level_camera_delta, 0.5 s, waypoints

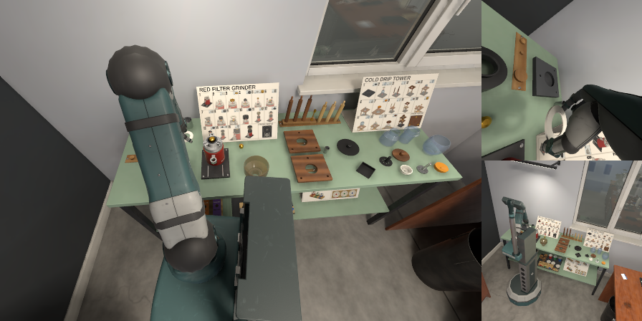R -260 689 634, 28 92 28, -70 0 72, 42, tips 15 7 125, 15 85 125, 7 43 68. Base. Head -86 54. Camera 861, 0 81 58, 100 0 0

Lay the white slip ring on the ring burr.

R610478492500523500485t500503500i500497500m500500500
